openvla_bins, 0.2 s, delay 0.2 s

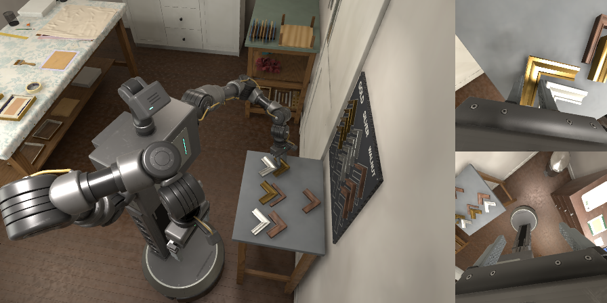R -90 216 749, 1 62 79, -49 69 -53, 110. L 296 54 1600, 17 76 63, -82 46 -34, 29. Base. Camera 2198, -1 -62 -79

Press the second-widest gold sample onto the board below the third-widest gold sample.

128 128 128 128 128 128 255 152 116 107 119 161 103 0 128 128 128
